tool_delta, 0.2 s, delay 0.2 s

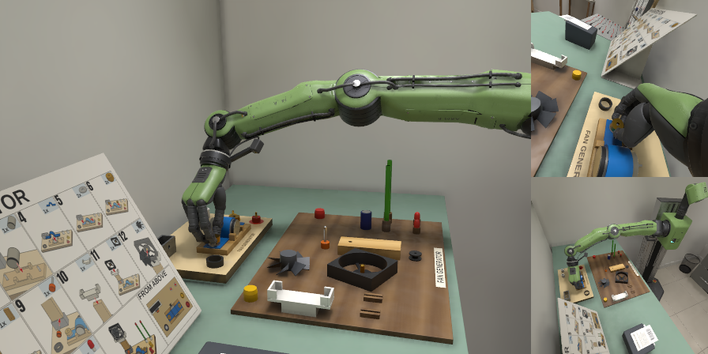R -117 371 917, 11 99 -7, -54 0 -84, 13, tips 11 31 123, 26 59 125, 7 59 124, -10 43 55. Base. Camera 428, -1 27 96, 100 3 0

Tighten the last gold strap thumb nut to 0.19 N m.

R501500500500498496506t499496499i500504499m499503500r500500500 B500500500
